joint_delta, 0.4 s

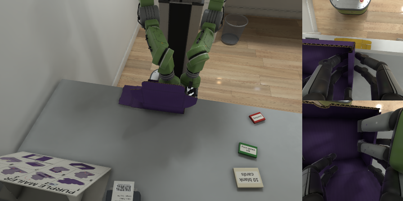R joints -22 16 33 51 155 109 76, 570 54 869, 9 23 -97, -5 97 23, 84, tips 19 -48 147, 18 52 146, -18 48 147, -18 -48 147. L joints -10 -6 41 67 45 -120 -37, 507 108 834, 7 -8 -99, -4 100 -8, 9, tips 18 12 145, 18 -12 145, -18 -13 145, -18 11 144. Torso joints 755. Base. Camera 1117 85 1643, -55 -14 -82, -20 98 -3

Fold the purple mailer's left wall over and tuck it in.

R496487531509454547481475t500500500i500475501m500500500r500500500 L500499501501500498501491t500490496i500516493m500517492r500486494 B500500500
